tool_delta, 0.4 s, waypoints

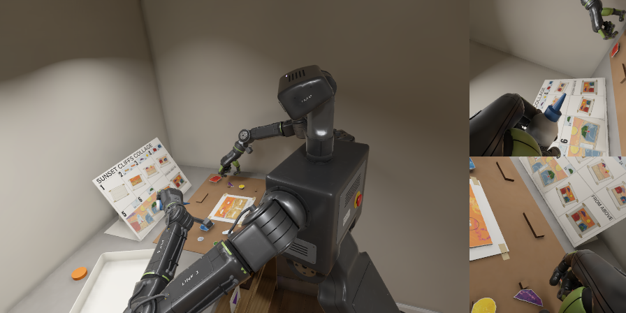R -88 728 1256, 0 100 1, -97 0 -24, 20, tips 16 22 106, 17 71 107, 6 43 74, -10 40 66, -21 39 59. L -295 594 848, -57 66 49, -9 54 -84, 5, tips 15 -34 124, 20 -55 125, 4 -52 124, -13 -51 121, -27 -60 109. Base. Camera 769, -4 44 90, 100 9 0

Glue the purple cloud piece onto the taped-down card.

R498509503500500482499t500500500i500499500m500500501r500500501l500500501 L500500500500500500495t499494499i501504499m500500500r500501499l500500499 B500500500
